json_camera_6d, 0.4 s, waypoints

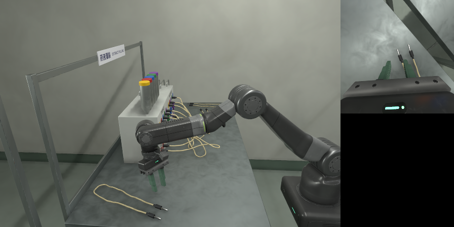R -44 279 911, 20 96 20, -72 29 -64, 35. Base. Camera 686, -5 -93 -36
{"arm": {"position": [-0.044, 0.279, 0.911], "rotation": [0.669, 0.019, -0.743, -0.716, 0.285, -0.637], "gripper": 0.035}, "base": [0.000, 0.000, 0.000]}

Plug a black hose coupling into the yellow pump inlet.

{"arm": {"position": [-0.050, 0.313, 0.915], "rotation": [0.711, 0.010, -0.703, -0.673, 0.296, -0.677], "gripper": 0.035}, "base": [0.000, 0.000, 0.000]}
